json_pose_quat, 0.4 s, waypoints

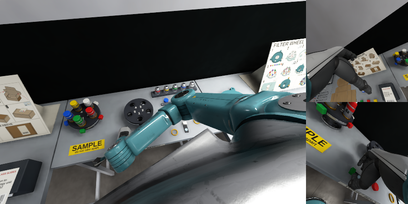R 323 -28 23, 0 0 -100, 91 -42 0, 19, tips 17 23 106, 17 70 107, 6 44 75. L 446 351 529, 0 0 -100, -100 0 0, 96, tips 15 12 123, 21 -106 124, 4 -106 125. Base. Head -31 54. Camera 105 -38 588, 51 -31 -81, -52 -85 0
{"right": {"position": [0.323, -0.028, 0.023], "rotation": [0.000, -0.843, -0.538, 0.001], "gripper": 0.019, "thumb": [0.017, 0.023, 0.106], "index": [0.017, 0.070, 0.107], "middle": [0.006, 0.044, 0.075]}, "left": {"position": [0.446, 0.351, 0.529], "rotation": [0.001, 0.707, -0.707, 0.000], "gripper": 0.096, "thumb": [0.015, 0.012, 0.123], "index": [0.021, -0.106, 0.124], "middle": [0.004, -0.106, 0.125]}, "base": [0.000, 0.000, 0.000], "head": [-0.546, 0.939]}

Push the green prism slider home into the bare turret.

{"right": {"position": [0.323, -0.027, 0.012], "middle": [0.006, 0.044, 0.074]}, "head": [-0.543, 0.938]}
